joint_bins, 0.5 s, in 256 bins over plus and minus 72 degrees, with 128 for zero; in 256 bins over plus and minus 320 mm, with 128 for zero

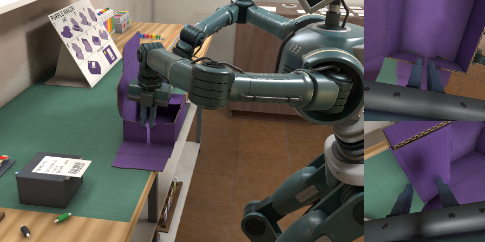R joints 104 43 -106 110 -101 52 -102, 516 -99 78, 43 33 -84, 1 93 37, 46. L joints 101 35 -99 94 -81 77 -33, 505 118 71, 9 -14 -99, -100 1 -9, 11. Torso joints 291. Base. Camera 232 1296 615, 13 -90 -41, -99 -16 3

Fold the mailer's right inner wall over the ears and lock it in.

128 105 119 115 122 150 130 87 128 128 128 128 128 128 128 28 128 128 128 128
